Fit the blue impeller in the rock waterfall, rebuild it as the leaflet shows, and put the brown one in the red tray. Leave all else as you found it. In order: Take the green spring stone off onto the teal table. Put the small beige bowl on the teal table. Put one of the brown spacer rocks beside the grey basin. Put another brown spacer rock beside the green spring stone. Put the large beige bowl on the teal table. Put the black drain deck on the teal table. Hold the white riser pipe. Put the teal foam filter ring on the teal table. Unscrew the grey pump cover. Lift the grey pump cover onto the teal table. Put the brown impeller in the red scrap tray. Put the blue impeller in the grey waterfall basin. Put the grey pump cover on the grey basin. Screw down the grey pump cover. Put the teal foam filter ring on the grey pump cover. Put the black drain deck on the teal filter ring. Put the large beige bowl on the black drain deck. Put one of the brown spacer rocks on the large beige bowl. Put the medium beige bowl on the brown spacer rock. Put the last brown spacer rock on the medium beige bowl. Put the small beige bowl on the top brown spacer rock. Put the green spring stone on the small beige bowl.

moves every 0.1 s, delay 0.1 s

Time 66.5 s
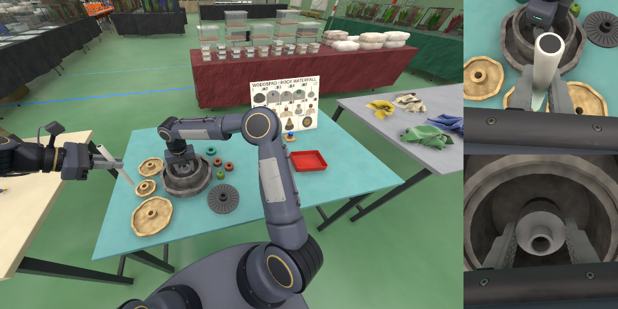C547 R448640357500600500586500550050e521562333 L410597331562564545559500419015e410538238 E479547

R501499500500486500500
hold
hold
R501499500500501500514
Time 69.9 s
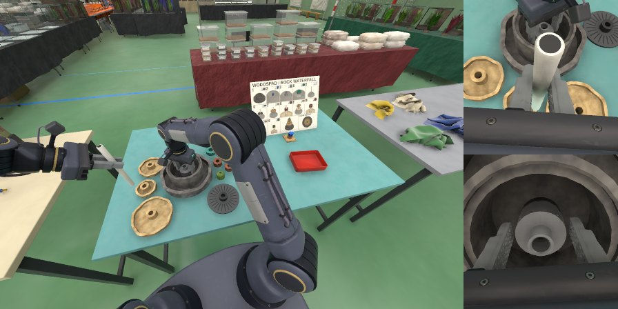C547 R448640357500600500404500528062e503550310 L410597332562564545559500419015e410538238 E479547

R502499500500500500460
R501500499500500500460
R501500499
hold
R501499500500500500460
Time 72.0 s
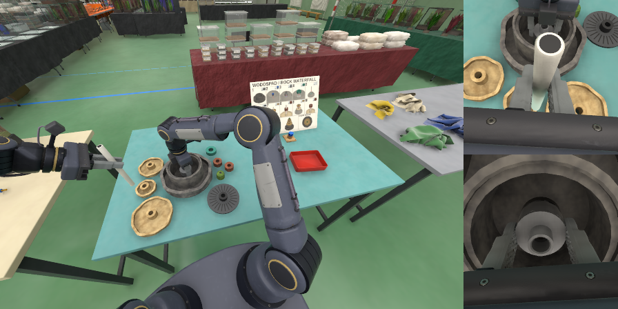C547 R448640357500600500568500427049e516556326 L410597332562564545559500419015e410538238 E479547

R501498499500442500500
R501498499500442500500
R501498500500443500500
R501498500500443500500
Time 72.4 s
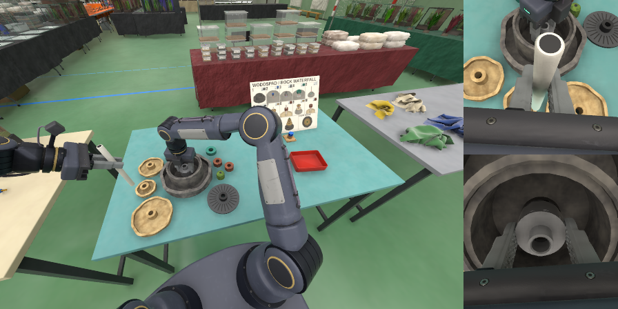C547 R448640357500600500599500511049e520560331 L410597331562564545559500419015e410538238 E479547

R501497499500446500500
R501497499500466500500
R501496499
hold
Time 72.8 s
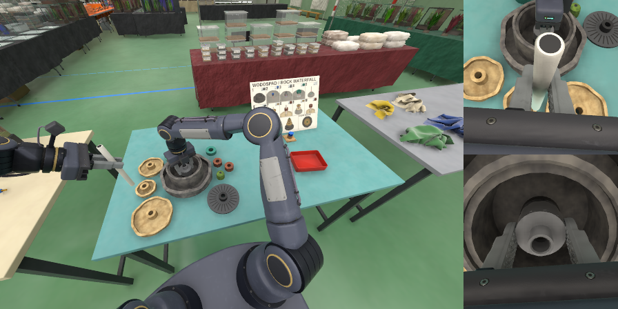C547 R448639357500600500575500566049e521562333 L410597331562564545559500419015e410538238 E479547

hold
hold
R501493499
R501487499
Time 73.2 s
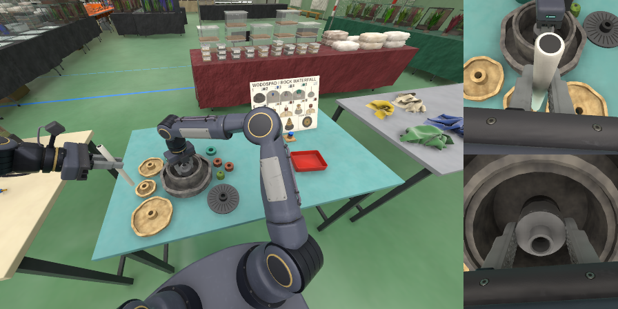C547 R448638357500600500574500567049e521562333 L410597331562564545559500419015e410538238 E479547

R501483499
R501480500500501500500
R502470501500510500500
R506463503500521500500
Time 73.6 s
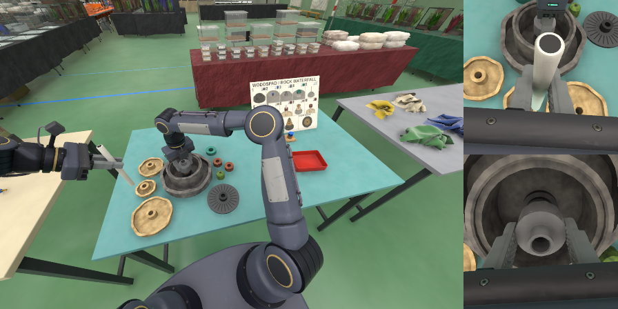C547 R448631357500600500576500565049e522560332 L410597331562564545559500419015e410538238 E479547

R519469514500530500500
R533483525500534500500
R541494531500534500500
R543498532500532500500
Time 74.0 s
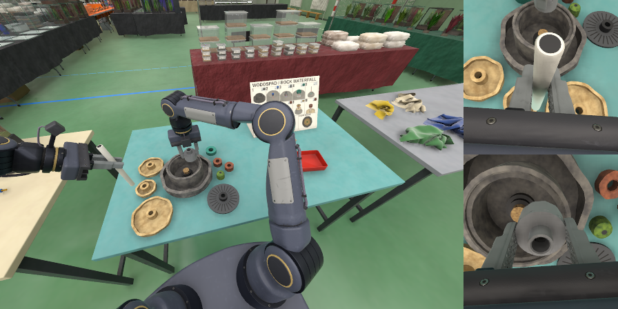C547 R460620366500600500598500521049e528555328 L410597331562564545559500419015e410538238 E479547

R544499533500531500500
R543499532500531500500
R542500532500531499500
R542502532500531499500
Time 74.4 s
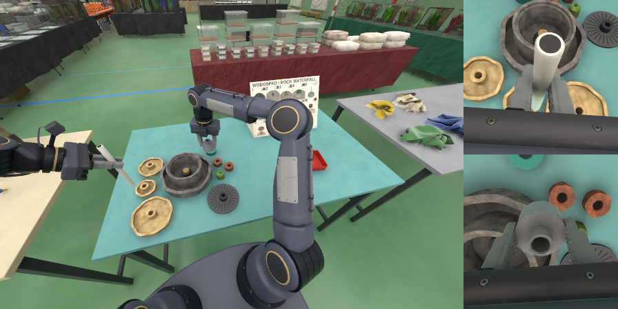C547 R475620378499600500598500480049e535554328 L410597331562564545559500419015e410538238 E479547

R540510530500533500500
R536521526501536500500
R528535520501536500500e508510510
R519544513500533500500
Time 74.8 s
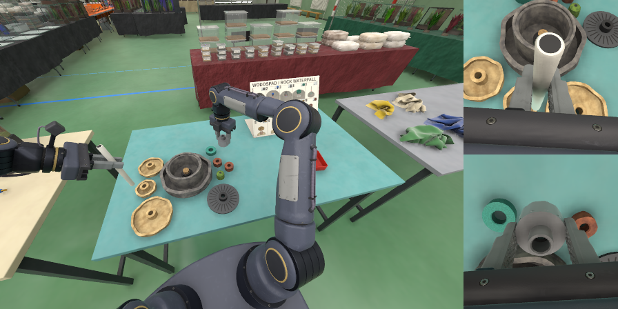C547 R491627391500600500577500436049e540555330 L410596331562564545559500419015e410538238 E479547

R511540508500526500500
R507531505500520500500
R504516502500511500500
hold
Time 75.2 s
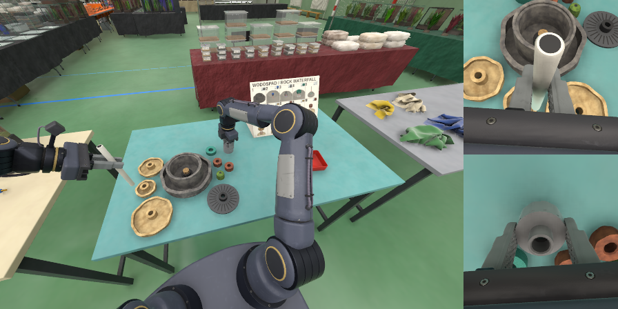C547 R495642394500600500550500413049e541560334 L410597331562564545559500419015e410538238 E479547

hold
hold
R500499499
hold
R499499499
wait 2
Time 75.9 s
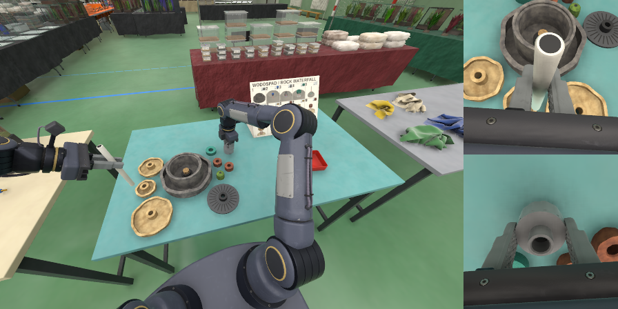C547 R495643394500600500549500413049e540560334 L410597331562564545559500419015e410538238 E479547

hold
R501508498
R501516498501500500520
R501513499
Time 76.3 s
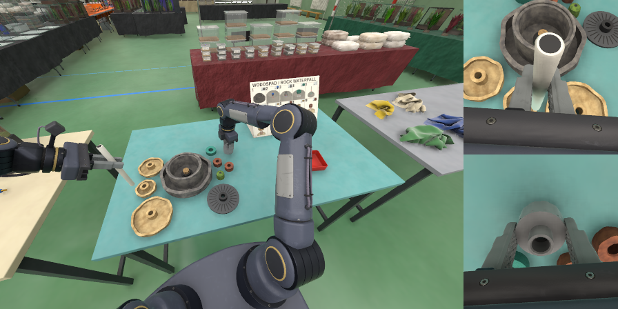C547 R495645394500600500549500413049e540561335 L410597331562564545559500419015e410538238 E479547

R501504499
hold
hold
hold
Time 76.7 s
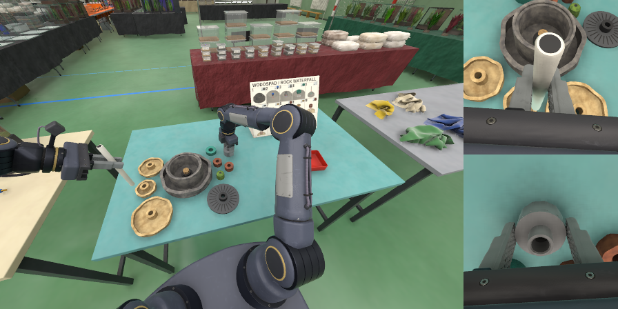C547 R495647394500600500549500413061e540561335 L410597331562564545559500419015e410538238 E479547

R500496500
R500483500
R500467499500502500500
R499454498500505500500 L501499499
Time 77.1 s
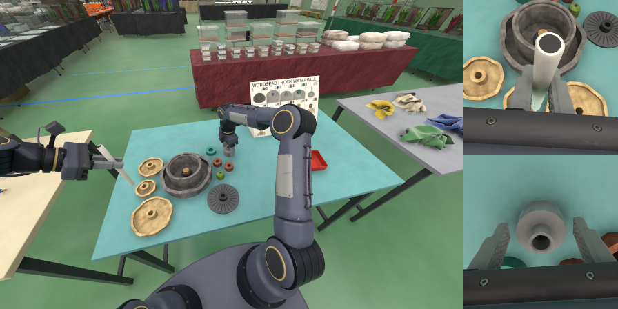C547 R495645394500600500549500413069e540560334 L410597331562564545559500419015e410538238 E479547

R496451495500508500496
R484461486500510500500
R471477476500511500491
R462490470500510500500
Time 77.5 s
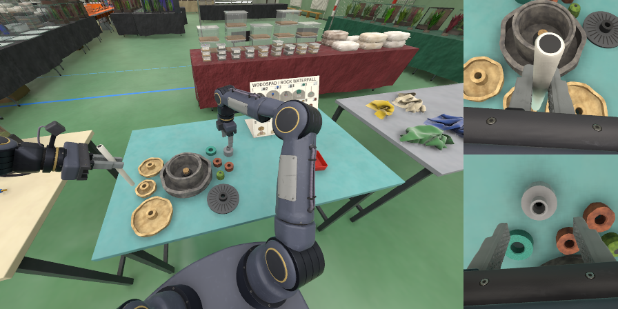C547 R491626390500600501537501407063e538554328 L410597332562564545559500419015e410538238 E479547

R460497467499510500496
R459499467499510500500
R460499467500509500495
R459500467500509500500
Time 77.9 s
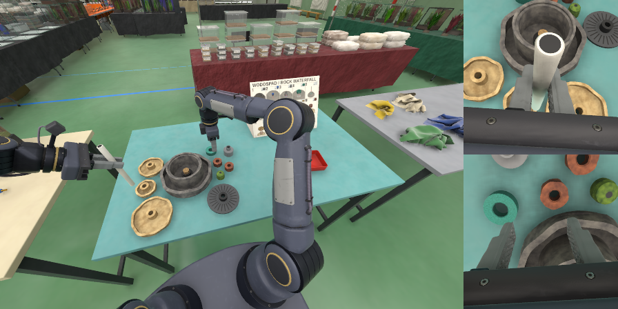C547 R474624377500600500523500403051e530551324 L410597332562564545559500419015e410538238 E479547

R460500467500509501495
R458500467500510501500
R461500469500510500500
R469503474500508500500
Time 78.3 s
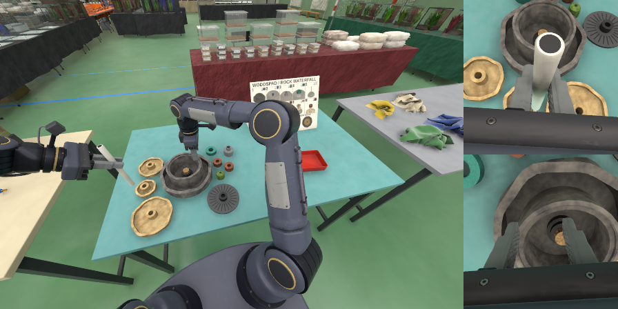C547 R456624363500600500510500400046e520551321 L410597332562564545559500419015e410538238 E479547

R478505480500506501500
R490504490
R497501497
R500500500500500500500
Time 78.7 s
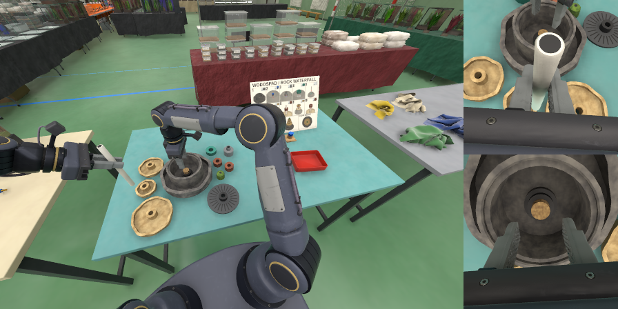C547 R448626356500600500502500400046e516551320 L410597332562564545559500419015e410538238 E479547

hold
R501501499
R502510499
R502520500
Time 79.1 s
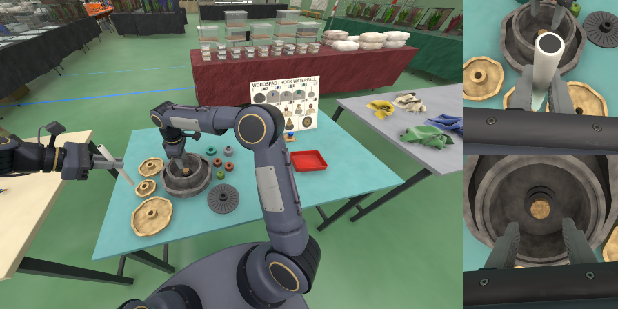C547 R448626356500600500502500400046e516551320 L410597332562564545559500419015e410538238 E479547

R501527500
R501527500
R501524500
R501520500500500500471
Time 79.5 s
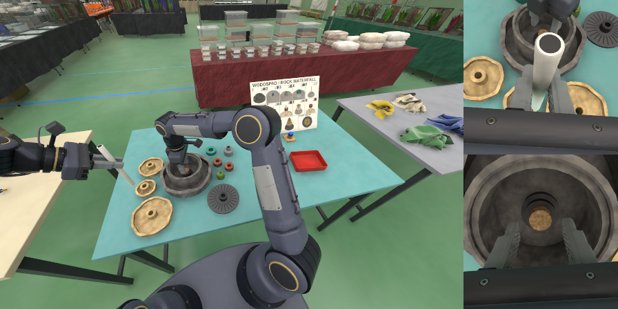C547 R448638357500600500502500400046e514554323 L410597332562564545559500419015e410538238 E479547

R501511499
hold
hold
hold
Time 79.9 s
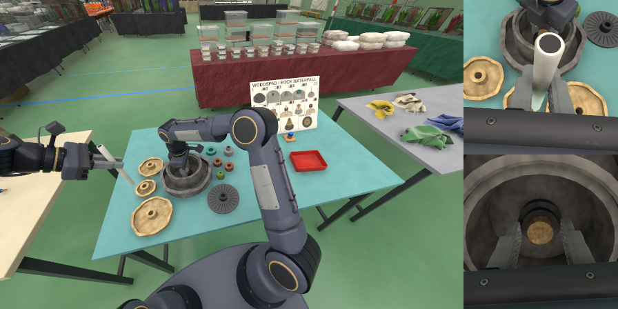C547 R448642357500600500502500400035e513555323 L410597332562564545559500419015e410538238 E479547

hold
R501498500
R501493500
R501488500
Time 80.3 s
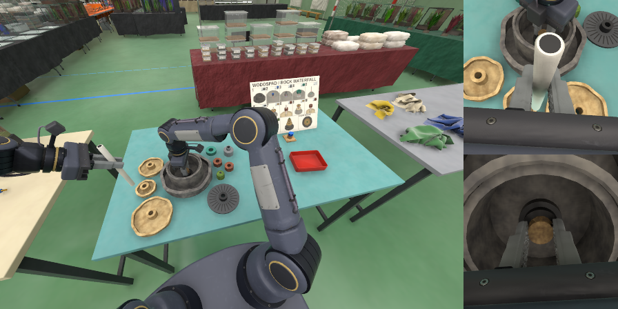C547 R448641357500600500502500400025e513555323 L410597332562564545559500419015e410538238 E479547

R500484499
R501480499500501500500
R501469499500506500500
R503460499500512500500
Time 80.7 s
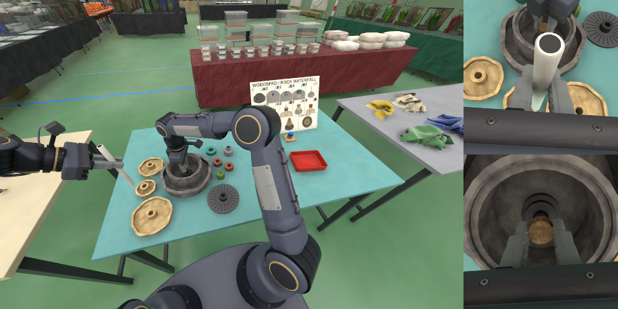C547 R448634357500600500500500400025e514553322 L410597332562564545559500419015e410538238 E479547

R515459501500517500500
R530464503500521500500
R544479504500521500500
R552493505500519500500
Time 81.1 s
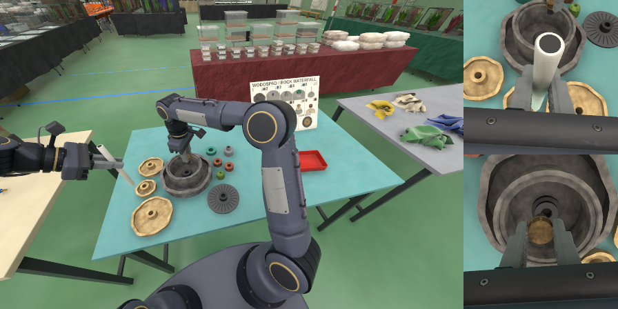C547 R456619358500600500475500403025e520547317 L410597332562564545559500419015e410538238 E479547

R556499506500518500500
R555499505499518500500
R555499505499519500500
R556500505500519500500
